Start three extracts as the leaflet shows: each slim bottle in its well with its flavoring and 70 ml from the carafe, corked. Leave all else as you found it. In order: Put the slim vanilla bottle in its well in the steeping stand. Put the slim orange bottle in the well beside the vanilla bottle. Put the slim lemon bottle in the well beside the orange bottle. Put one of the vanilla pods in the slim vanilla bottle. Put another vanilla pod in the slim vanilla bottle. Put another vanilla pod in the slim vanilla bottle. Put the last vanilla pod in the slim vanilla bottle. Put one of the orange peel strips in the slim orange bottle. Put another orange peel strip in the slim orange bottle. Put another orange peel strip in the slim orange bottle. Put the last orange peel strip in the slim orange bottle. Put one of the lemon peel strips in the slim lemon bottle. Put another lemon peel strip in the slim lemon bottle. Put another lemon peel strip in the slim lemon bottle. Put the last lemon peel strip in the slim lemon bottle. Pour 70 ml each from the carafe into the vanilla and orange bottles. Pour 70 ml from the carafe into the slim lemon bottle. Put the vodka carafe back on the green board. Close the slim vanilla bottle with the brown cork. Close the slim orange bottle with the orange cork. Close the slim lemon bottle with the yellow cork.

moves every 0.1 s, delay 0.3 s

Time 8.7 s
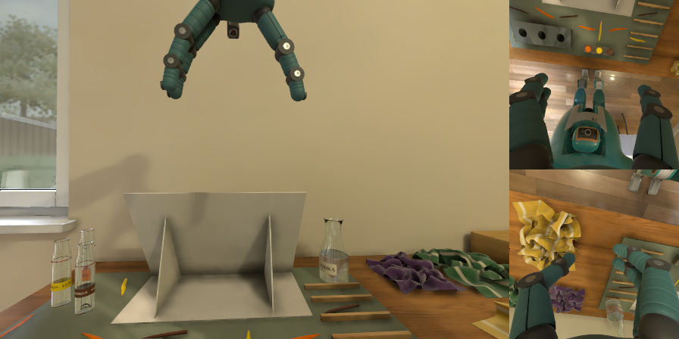C500 R603533308500600501404501473055t500463645i512535647m488535647e636479241 L492476309500600500599500514126t500575645i512426647m488426647e432443272 E493499

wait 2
B500501501
R500500500500501500500 B501505503
B503511505
B505518508
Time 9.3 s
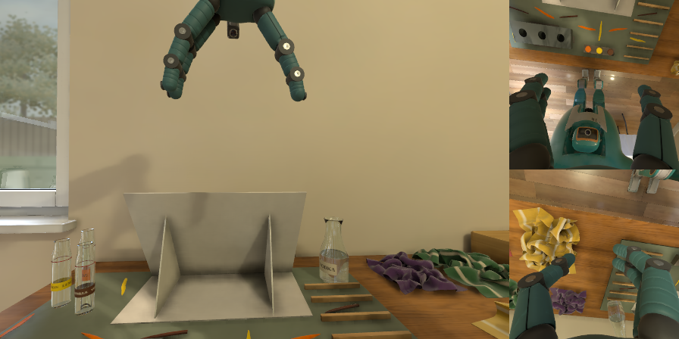C500 R603533307500600501403501474055t500463645i512535647m488535647e636478240 L492476309500600500599500514126t500575645i512426647m488426647e432443272 E493499

B506523510
B507527512
B507530514
R500500500 B508533516
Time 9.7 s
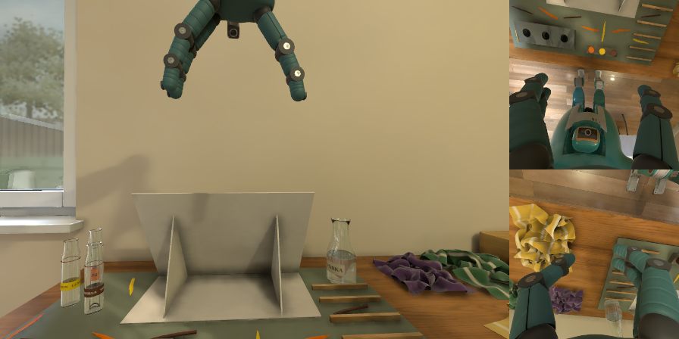C500 R602531308500600501403500476055t500463645i512535647m488535647e633476241 L492473312500600500599500512126t500575645i512426647m488426647e430441276 E493499

B508535517
B509536517
B509535516
B508534516
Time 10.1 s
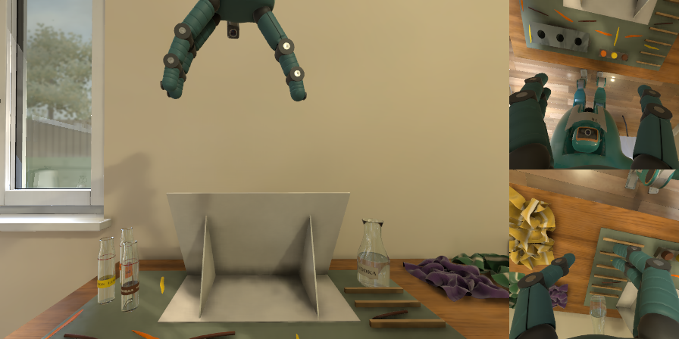C499 R599530308500600501403500474055t500463645i512535647m488535647e632475243 L489473309500600500599500515126t500575645i512426647m488426647e427440271 E493499

B507532515
B507528513
B506524511
B505519509
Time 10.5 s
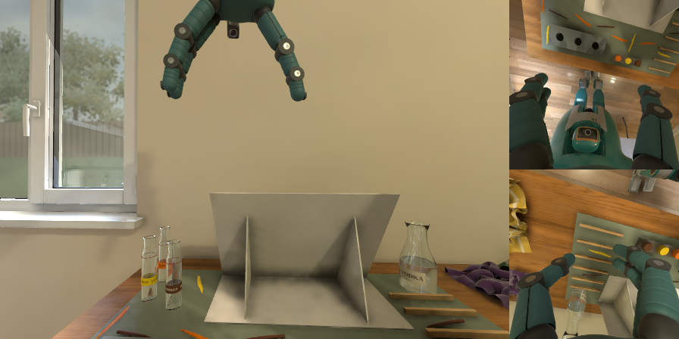C499 R603532309500600501403501474055t500463645i512535647m488535647e636477243 L493474311500600500599500515126t500575645i512426647m488426647e431442273 E493499

B504513507
B502508504
hold
B502504502
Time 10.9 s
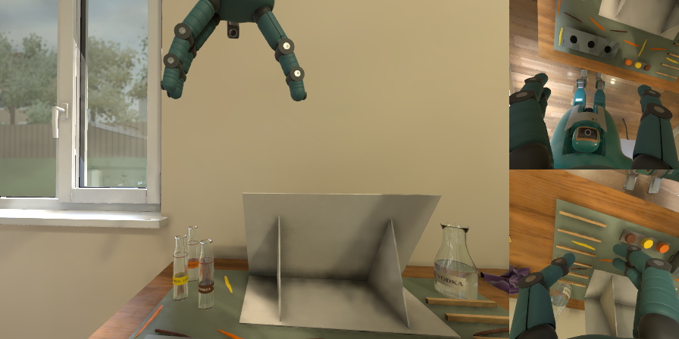C499 R608534310501600501403501474055t500463645i512535647m488535647e642479244 L497477311500600500599500515126t500575645i512426647m488426647e437444274 E493499

B505510505
B507517508
B510523511
B512528514
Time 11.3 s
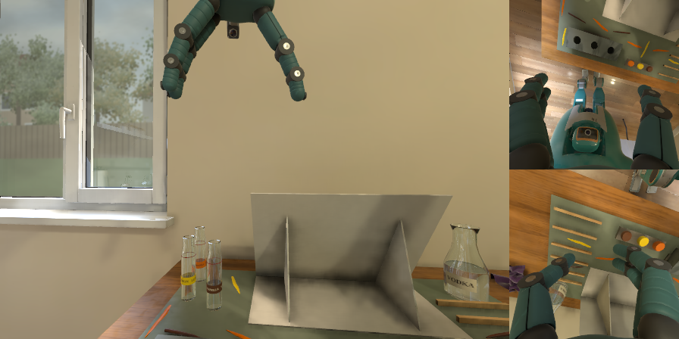C500 R603531307500600501403500475055t500463645i512535647m488535647e635476241 L493474310500600500599500514126t500575645i512426647m488426647e431441273 E493499

B513531516
B514534517
B515535517
B515535517
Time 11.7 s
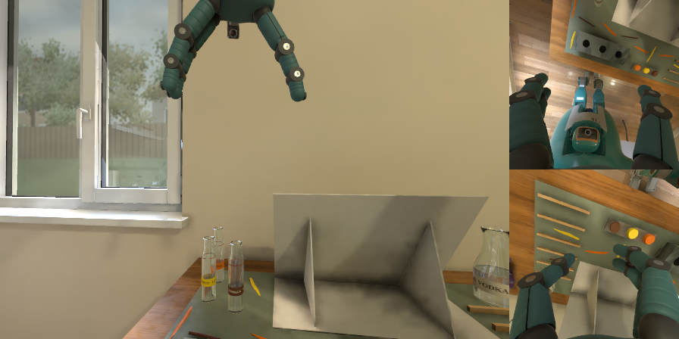C499 R599529310500600501404500473055t500463645i512535647m488535647e634474243 L489472310500600500599500515126t500575645i512426647m488426647e429439272 E493499

B514534517
B514532516
B513529515
B511525512
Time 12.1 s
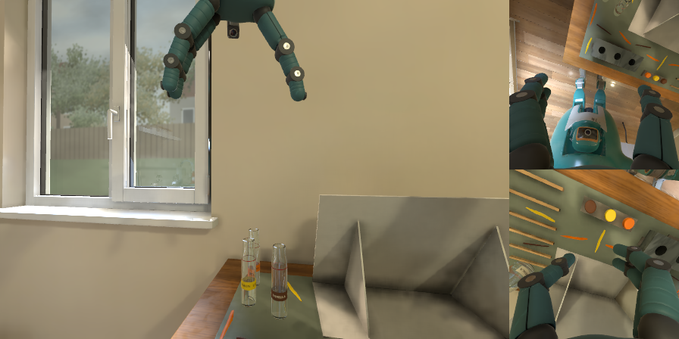C499 R602529312500600501403501474055t500463645i512535647m488535647e635474247 L492472313500600500599500515126t500575645i512426647m488426647e430439276 E493499

B508521510
B506515507
B504508505
B502503502
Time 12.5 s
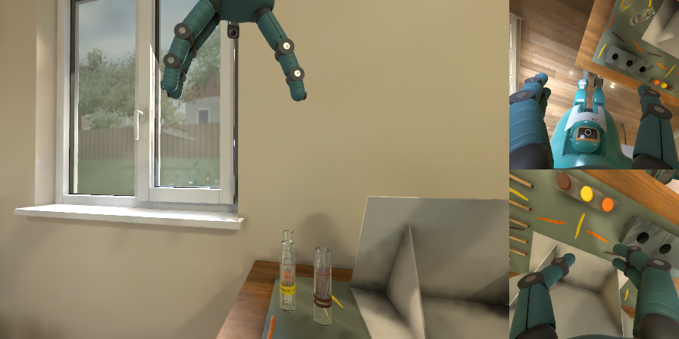C500 R600532309501600501403501474055t500463645i512535647m488535647e635477242 L490474310500600500599500514126t500575645i512426647m488426647e431442273 E493499

B503504502
B506510505
B510517510
B514523513
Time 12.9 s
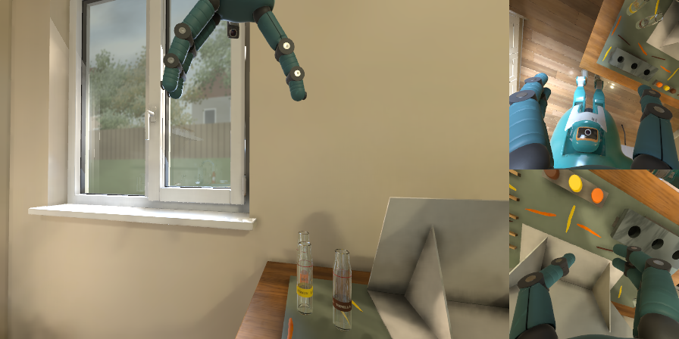C500 R606530306500600501403501477055t500463645i512535647m488535647e639475239 L496472310500600500599500512126t500575645i512426647m488426647e435440275 E493499

B517528515
B519532517
B521534519
B521534519
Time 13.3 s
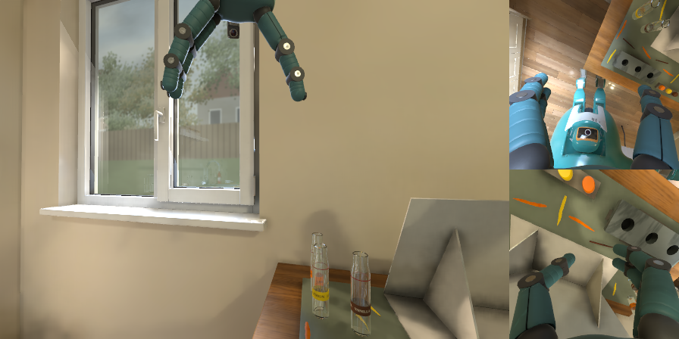C499 R598532309500600501403500474055t500463645i512535647m488535647e631477244 L488475310500600500599500515126t500575645i512426647m488426647e426442273 E493499

B521534519
B520533518
B519531517
B517527515
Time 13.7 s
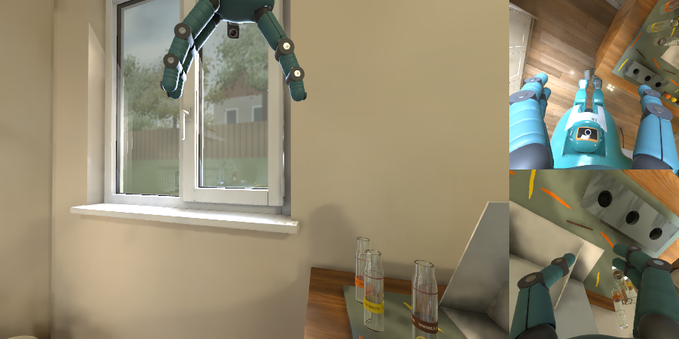C499 R599529311500600501403501474055t500463645i512535647m488535647e632474246 L489472312500600500599500515126t500575645i512426647m488426647e427439274 E493499

B514523513
B510517509
B506510506
B502504502
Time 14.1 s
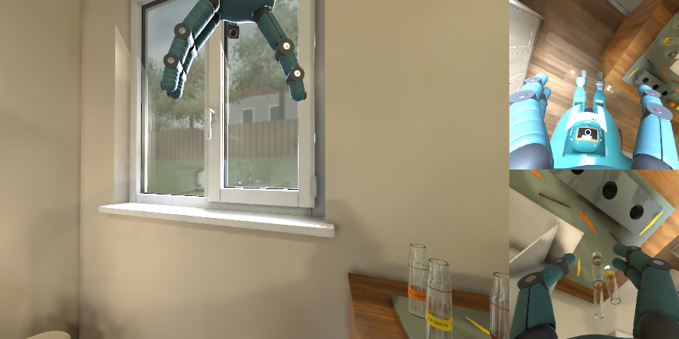C499 R599532312501600501403501474055t500463645i512535647m488535647e633477246 L489475313500600500599500514126t500575645i512426647m488426647e428442276 E493499

hold
hold
hold
hold
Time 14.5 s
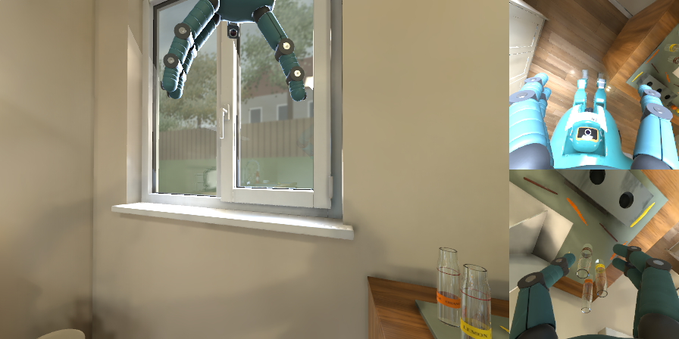C499 R606530308500600501403501475055t500463645i512535647m488535647e640476242 L495473310500600500599500514126t500575645i512426647m488426647e435441273 E493499

E498501
E482510
E452527
E419545
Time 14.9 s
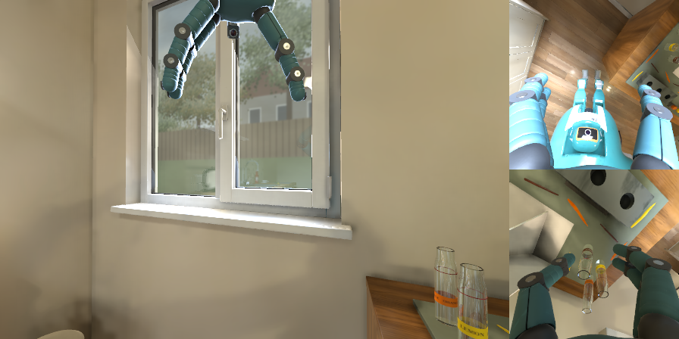C499 R605531309500600501403501475055t500463645i512535647m488535647e639476242 L494473311500600500599500514126t500575645i512426647m488426647e435441274 E493499

E394559
E386564
E397558
E426542
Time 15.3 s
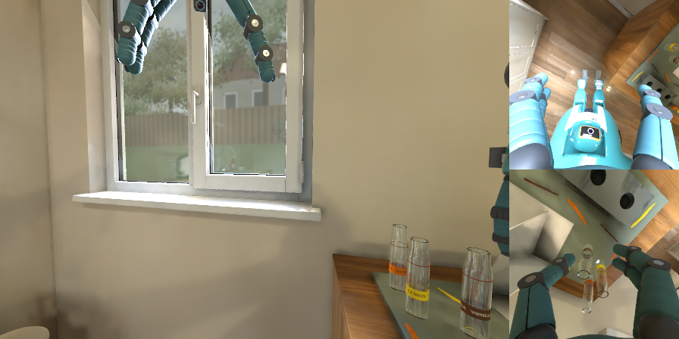C503 R594530318500600501406501465055t500463645i512535647m488535647e634475255 L483473308500600500597500524126t500575645i512426647m488426647e428440265 E480506

hold
hold
hold
hold
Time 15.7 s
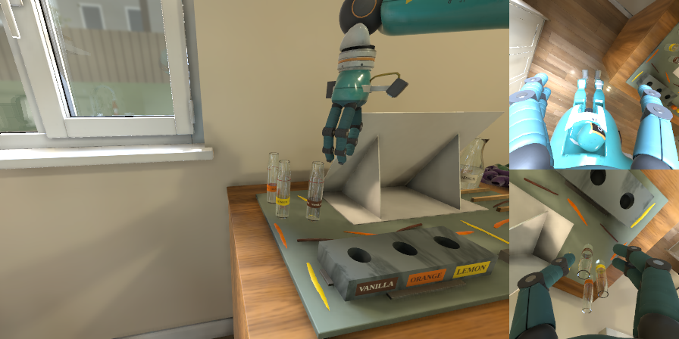C518 R541522352500600501432501426055t500463645i512535647m488535647e606467315 L447465294500600500576500565126t500575645i512426647m488426647e417433231 E456520

hold
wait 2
R498501503500501500500
R495501508501502499500
R490501515501503499500
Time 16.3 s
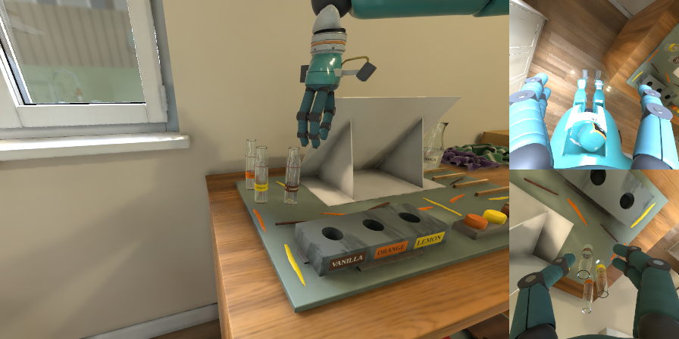C521 R532523354500600501439501421055t500463645i512535647m488535647e600468322 L444465288500600500570500572126t500575645i512426647m488426647e419433223 E454521

R486501522501504498500
R485501526500503499500
R486501525499501500500
R490501518499500501500
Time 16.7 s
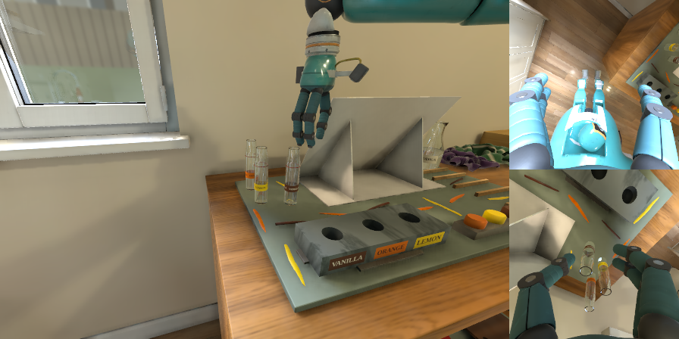C521 R529523359501600502436502423055t500463645i512535647m488535647e594474327 L444465288500600500570500572126t500575645i512426647m488426647e419433223 E454521

R495500511499499501500
R498500505
hold
hold
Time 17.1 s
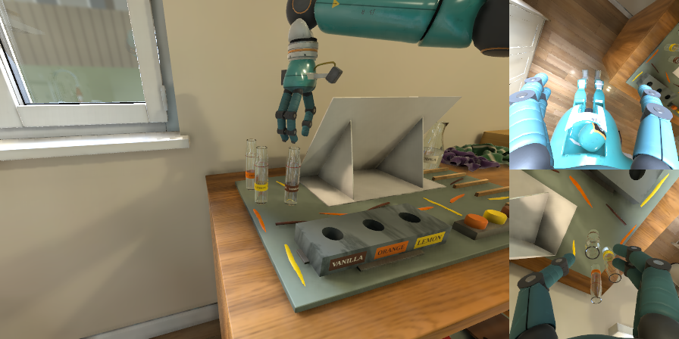C521 R524523368501600500435501424055t500463645i512535647m488535647e586478330 L444465288500600500570500572126t500575645i512426647m488426647e419433222 E454521

hold
R500504501
R500510501
R501519501
R501527500
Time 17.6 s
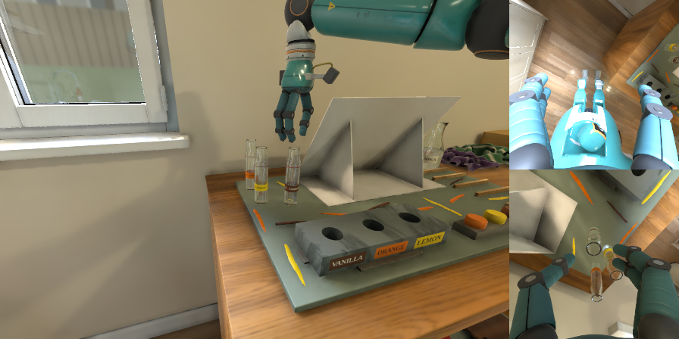C521 R524524369500600500435500424055t500463645i512535647m488535647e586479330 L444465288500600500570500572126t500575645i512426647m488426647e419433223 E454521

R500531500
R500531500
R500524500
R500515500
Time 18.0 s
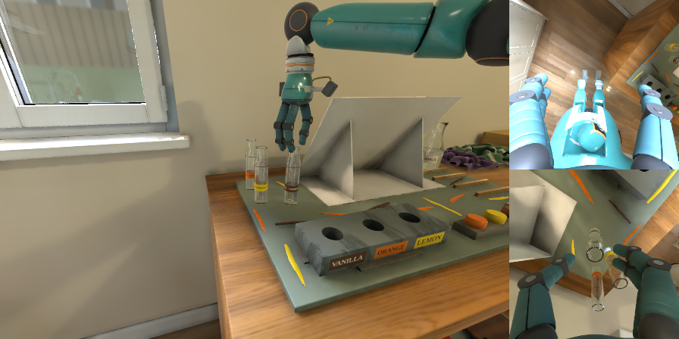C521 R524533369501600500436500424055t500463645i512535647m488535647e586483330 L444465288500600500570500572126t500575645i512426647m488426647e419433223 E454521

R500506500
R500502500
hold
Rt500504500i500496500m500496500
